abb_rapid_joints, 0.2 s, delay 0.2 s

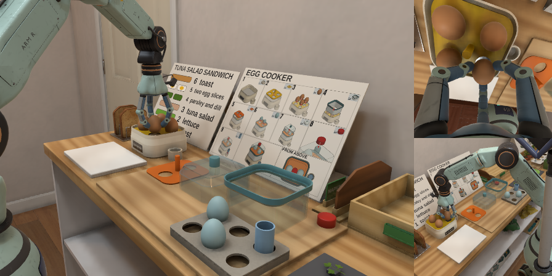R joints -28 31 82 -4 60 137, 493 265 105, 1 1 -100, -30 -96 -1, 39, tips 0 -27 147, 25 14 147, -22 14 146. Torso joints 280. Base. Camera -43 -716 395, 58 76 -30, 80 -60 0
MoveAbsJ [-28.1,31.4,81.9,-4.0,59.7,137.1], vmax, fine, tool0;
g_MoveTo 38.8;
Set_thumb [0.0,-27.0,146.7];
Set_index [25.2,14.3,147.2];
Set_middle [-22.4,13.5,146.2];
Set_torso [280.0];
Set_base [0.0,0.0,0.0];

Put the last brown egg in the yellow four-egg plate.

MoveAbsJ [-27.8,31.5,82.3,-3.6,58.9,136.7], vmax, fine, tool0;
g_MoveTo 24.1;
Set_thumb [0.0,-17.2,143.4];
Set_index [12.5,6.1,142.3];
Set_middle [-13.2,7.8,142.2];
